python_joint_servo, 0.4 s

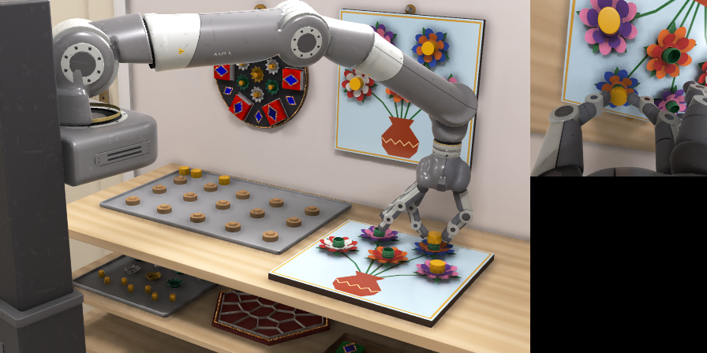R joints 30 80 11 41 -30 72 -159, 720 -321 870, -2 4 -100, -44 90 5, 27, tips 0 -26 176, 30 110 168, 0 24 178, -30 116 164. Torso joints 903. Base. Camera -680 -1134 1527, 69 65 -32, 69 -72 1
arm.servo_j([0.532, 1.403, 0.188, 0.722, -0.528, 1.253, -2.777])
arm.gripper.move(0.027)
arm.move_thumb(0.000, -0.026, 0.176)
arm.move_index(0.030, 0.110, 0.168)
arm.move_middle(0.000, 0.024, 0.178)
arm.move_ring(-0.030, 0.116, 0.164)
torso.move(0.903)
base.move(0.000, 0.000, 0.000)

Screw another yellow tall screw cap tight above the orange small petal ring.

arm.servo_j([0.531, 1.416, 0.188, 0.711, -0.528, 1.250, -2.777])
arm.gripper.move(0.012)
arm.move_thumb(0.000, -0.023, 0.175)
arm.move_middle(0.000, 0.020, 0.177)
arm.move_ring(-0.030, 0.117, 0.164)
